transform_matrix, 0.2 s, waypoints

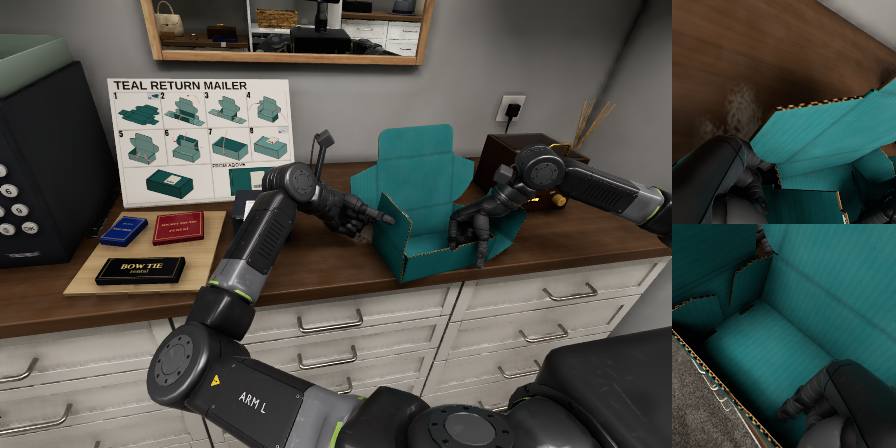R 459 -50 28, -44 18 -88, 82 48 -31, 35, tips 16 10 127, 16 74 129, 7 45 63, -10 43 56, -22 42 51. L 527 116 86, -33 -89 -33, -81 9 58, 68, tips 18 7 123, 15 -108 123, 6 -44 74, -10 -40 66, -21 -39 60. Base. Camera -15 356 485, 79 -21 -58, -22 -97 6
right matrix: -0.371 0.820 -0.436 0.459 0.859 0.482 0.176 -0.050 0.354 -0.309 -0.883 0.028; gripper: 0.035; thumb: 0.016 0.010 0.127; index: 0.016 0.074 0.129; middle: 0.007 0.045 0.063; ring: -0.010 0.043 0.056; little: -0.022 0.042 0.051
left matrix: 0.484 -0.812 -0.326 0.527 -0.454 0.086 -0.887 0.116 0.748 0.577 -0.327 0.086; gripper: 0.068; thumb: 0.018 0.007 0.123; index: 0.015 -0.108 0.123; middle: 0.006 -0.044 0.074; ring: -0.010 -0.040 0.066; little: -0.021 -0.039 0.060
base: 0.000 0.000 0.000

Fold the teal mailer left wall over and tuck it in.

right matrix: -0.365 0.808 -0.462 0.455 0.862 0.481 0.159 -0.051 0.351 -0.340 -0.872 0.017; thumb: 0.015 0.011 0.127; index: 0.016 0.082 0.128; middle: 0.007 0.044 0.063; ring: -0.011 0.042 0.056; little: -0.021 0.041 0.051
left matrix: 0.504 -0.815 -0.288 0.515 -0.452 0.035 -0.891 0.110 0.736 0.579 -0.350 0.086; gripper: 0.058; thumb: 0.017 0.003 0.124; index: 0.016 -0.098 0.126; middle: 0.006 -0.044 0.075; ring: -0.010 -0.040 0.067; little: -0.021 -0.039 0.059
